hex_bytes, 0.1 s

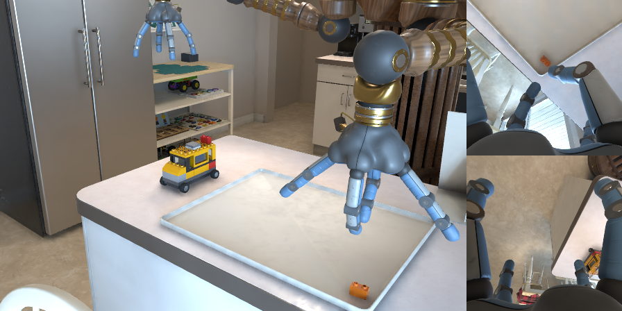R -255 206 1681, 0 100 0, 37 0 -93, 195, tips 0 -110 179, 109 0 179, 0 109 179, -109 0 179. L 228 372 687, 0 100 1, 53 -1 85, 26, tips 0 23 179, 146 0 158, 0 -23 179, -146 0 158. Base. Camera 1439, 0 35 94, 100 -1 0

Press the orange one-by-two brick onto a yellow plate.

8008008008008008000008008008008008008008008008008008008007C37DB88D800800800DDF800800800800800800800800800800800800800800800
